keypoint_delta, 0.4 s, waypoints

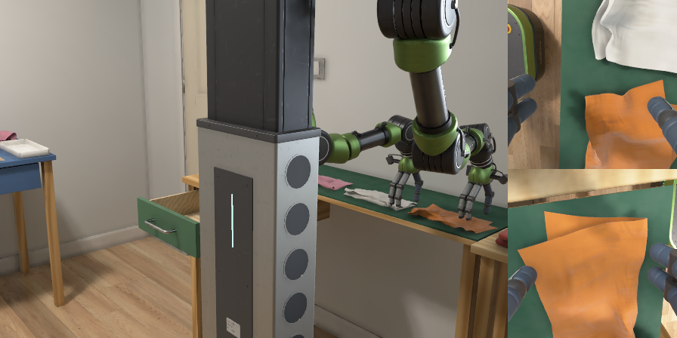R 653 511 1540, -7 100 -6, -78 -9 -61, 100, tips 0 -59 145, 12 58 147, -12 58 147. L 481 509 1663, -8 100 -6, 75 10 65, 100, tips 0 59 146, 12 -58 147, -12 -58 147. Base. Camera 1337, 0 24 97, 100 0 0

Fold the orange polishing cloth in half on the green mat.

R500513500504500503497499498t500500501i500500500m500500500 L500515500502500503495499497t500500500i500500500m500500500 B500500500
